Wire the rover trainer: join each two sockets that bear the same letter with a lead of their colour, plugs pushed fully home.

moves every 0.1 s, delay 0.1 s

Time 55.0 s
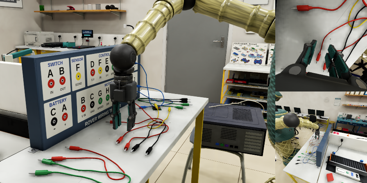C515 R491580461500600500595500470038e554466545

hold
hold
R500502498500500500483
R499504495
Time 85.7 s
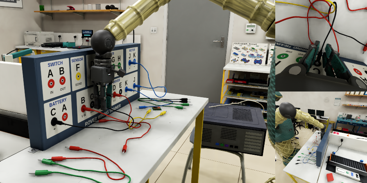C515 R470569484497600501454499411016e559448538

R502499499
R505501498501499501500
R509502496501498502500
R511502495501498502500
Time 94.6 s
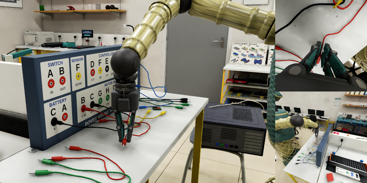C515 R494576442499600500600501493011e549467535

R496450502500513500500e513471503
R492458503500523500500e511473499
R489468504500531499500e509476495
R487475504500536499500e507478492
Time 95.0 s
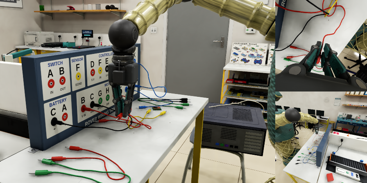C515 R491557444499600500592500461011e554455535

R487479503500538500500e506479489
R485480501500539500500e505480487
R484482500500539500500e503482485
R482481499500539500500e503481482
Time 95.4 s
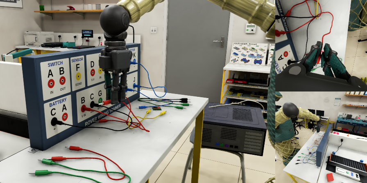C515 R484548444499600500555500417011e556447530

R482481499500538500500e503482481
R480481498500539500500e502484479
R478481498500538500500e501485478
R478483498500536500500e499488477
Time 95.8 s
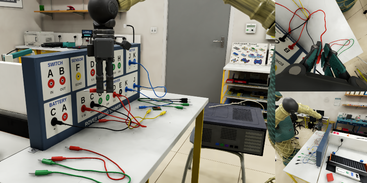C515 R475540444499600499500499400011e556440521

R478484498501534500500e499490478
R479489500501527500500
R480493502500519501500
R481499505500511501500
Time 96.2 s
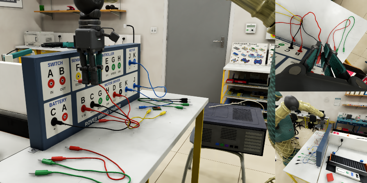C515 R466535444499600500460500408011e555437513

R483503507500504501500
R486505506
R489504505
R494503504500500500500e496508503
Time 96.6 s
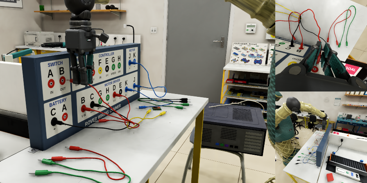C515 R460536447499600500456499410011e553440511

R497501502e497506503
Re499502501
R500499500
hold
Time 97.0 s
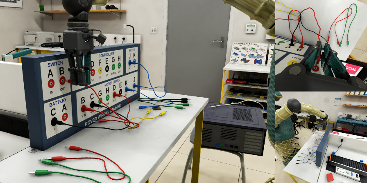C515 R459537447499600500456499410011e552441512

R500500500
hold
hold
R499499500500501500500
R497500501500502500500
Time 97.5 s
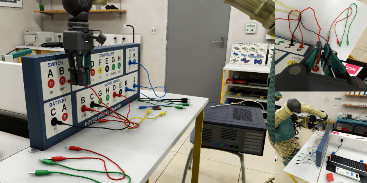C515 R459537447499600500456499410011e552442512

R494500502500502500500
R492500503500502500500
R493500503
R495500502
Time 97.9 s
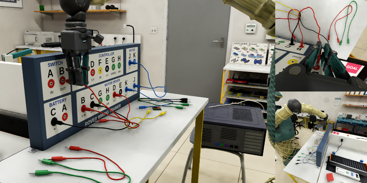C515 R456537448499600500454499411011e551443511

hold
hold
R496500503
R493500505
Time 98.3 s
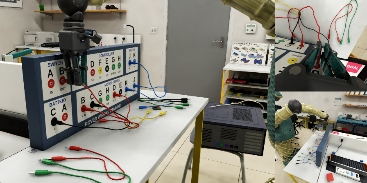C515 R455537448499600500453500411011e551443511

R490500507
R487500509
R486500510
R483500512
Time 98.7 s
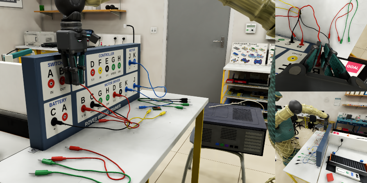C515 R453536450501600499454500411011e549446510

R485500512
R486500511
R487500510
R489500509
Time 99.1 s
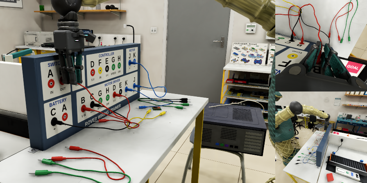C515 R451537451502600499454499411012e549447510

R493500506e501498503
R498500503e503496503
R502500500e504493500
R505500498501501501512e504493498
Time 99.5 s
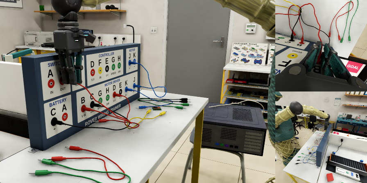C515 R451537451500600499454499411011e549446511

Re502495498
hold
R501499498
hold
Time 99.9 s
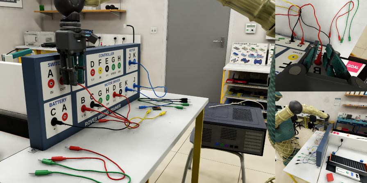C515 R452537450500600499454499411023e550445511

hold
hold
hold
R500500501
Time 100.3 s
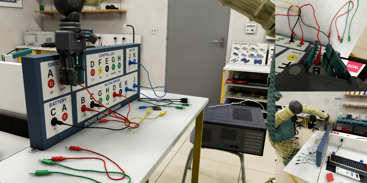C515 R452537450500600500454500411023e550445510

hold
hold
R504494498
R509489496
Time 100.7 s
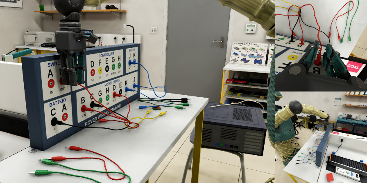C515 R452537450500600500454500411023e550444510

R521483490
R533482487500499500500e518476507
R541488494500496500500e520477515
R542500505500492500500e520482523
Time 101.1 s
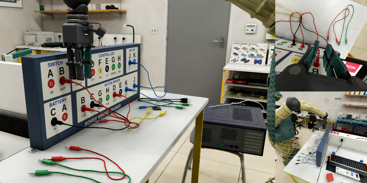C515 R463530446499600500455499411023e557435514

R536512522500488500500e517492533
R528521536500485499500e515502540
R522526545500483499500e513510544
R518526547500483499514e513513544
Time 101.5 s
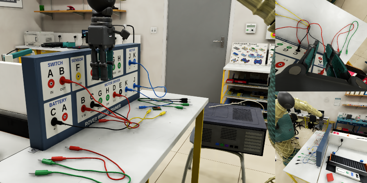C515 R478536457499600500473500404023e564434530

R517526547500483499500e513514542
R517527546500483500500e514515541
R516526546500483500500e515516540
R516526547500483500500e516517539
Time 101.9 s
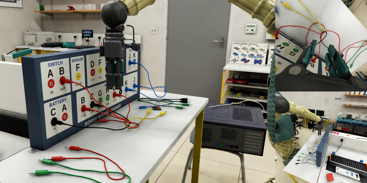C515 R485548477499600499499499400037e570441548

R515526545500484500500e516517535
R512525539501485500500e513517530
R504528529501488500500e504520520
R494531518500492500500e494521509
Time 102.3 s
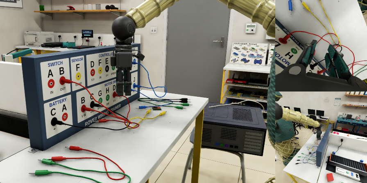C515 R491559496499600499522500403037e575449561

R483534506e482523497
R477534497501499500500e475524489
R478531493e476523487
R482525494
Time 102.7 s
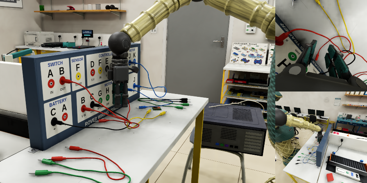C515 R483574498500600500528500404037e567459559

R488516496
R493508497
R497503498
hold
